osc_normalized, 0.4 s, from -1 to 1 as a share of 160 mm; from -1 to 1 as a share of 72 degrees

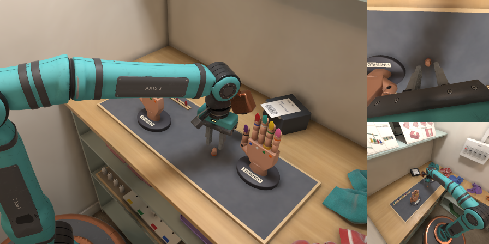R 616 -53 916, 0 0 -100, -51 86 0, 31. Camera 225 -632 1604, 33 68 -66, 90 -44 0

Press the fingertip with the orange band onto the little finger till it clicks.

[0.004, 0.009, -0.027, 0.000, 0.000, 0.000, 0.44]
